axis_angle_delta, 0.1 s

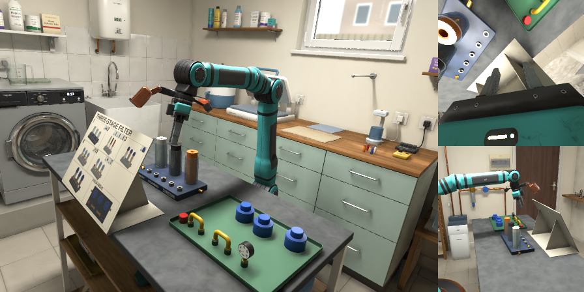R 559 508 1093, 20 23 -95, -12 97 21, 49. Base. Camera 528 1410 1378, -13 -94 -31, -99 11 7

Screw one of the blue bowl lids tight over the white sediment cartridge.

position: -5.8 2.6 -2.4; rotation: -0.30 -0.01 0.95 20.5
base: 0.0 0.0 0.0
